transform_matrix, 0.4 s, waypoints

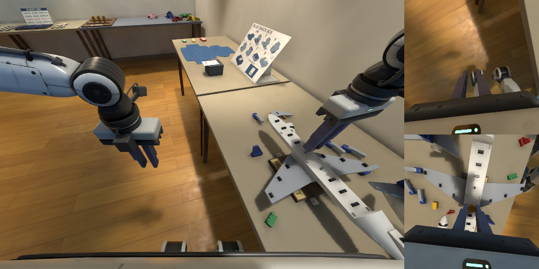R 389 -333 153, 0 0 -100, -28 96 0, 23. L 356 161 109, 0 0 -100, -2 -100 0, 25. Base. Head 0 49. Camera 148 0 477, 66 0 -75, 0 -100 0
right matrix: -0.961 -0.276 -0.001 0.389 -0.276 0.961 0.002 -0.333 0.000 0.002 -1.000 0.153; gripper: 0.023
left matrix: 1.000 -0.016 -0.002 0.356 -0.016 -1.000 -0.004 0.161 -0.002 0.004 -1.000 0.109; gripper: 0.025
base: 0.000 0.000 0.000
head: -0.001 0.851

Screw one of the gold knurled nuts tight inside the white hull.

right matrix: -0.961 -0.276 -0.002 0.390 -0.276 0.961 0.002 -0.333 0.001 0.002 -1.000 0.140; gripper: 0.014
left matrix: 1.000 -0.017 -0.001 0.356 -0.017 -1.000 -0.004 0.161 -0.001 0.004 -1.000 0.109
head: -0.002 0.851
